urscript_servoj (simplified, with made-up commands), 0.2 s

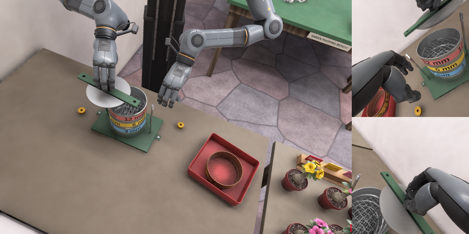R joints -3 50 -34 136 -9 -64 59, 492 -184 1064, 34 -1 -94, 94 4 34, 20, tips 17 30 123, 25 65 125, 6 69 124, -14 61 121. L joints 23 44 -66 124 0 -63 62, 454 10 977, 11 -9 -99, -91 39 -13, 55, tips 17 -10 124, 27 -82 125, 6 -82 124, -16 -83 121. Torso joints 801. Base. Camera 1005 -62 1639, -56 13 -82, 2 99 14
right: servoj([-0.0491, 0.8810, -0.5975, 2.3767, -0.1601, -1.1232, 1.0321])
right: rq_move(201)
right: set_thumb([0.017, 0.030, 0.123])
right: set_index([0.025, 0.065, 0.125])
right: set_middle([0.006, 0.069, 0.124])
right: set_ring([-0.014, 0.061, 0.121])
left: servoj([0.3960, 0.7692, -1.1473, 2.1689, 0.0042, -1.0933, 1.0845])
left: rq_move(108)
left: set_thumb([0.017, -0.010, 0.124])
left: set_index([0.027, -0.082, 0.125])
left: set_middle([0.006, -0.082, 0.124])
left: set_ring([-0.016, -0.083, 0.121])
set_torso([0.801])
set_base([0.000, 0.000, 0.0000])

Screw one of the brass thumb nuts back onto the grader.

right: servoj([0.0159, 0.7986, -0.7262, 2.3773, -0.2424, -1.1979, 1.0297])
right: rq_move(240)
right: set_thumb([0.023, 0.064, 0.108])
right: set_index([0.023, 0.040, 0.115])
right: set_middle([0.006, 0.054, 0.118])
right: set_ring([-0.014, 0.062, 0.121])
left: servoj([0.3609, 0.8015, -1.1039, 2.1372, 0.0373, -1.1407, 1.1348])
left: set_thumb([0.017, -0.011, 0.124])
left: set_index([0.027, -0.083, 0.125])
left: set_ring([-0.016, -0.082, 0.121])
set_base([0.000, 0.000, 0.0002])
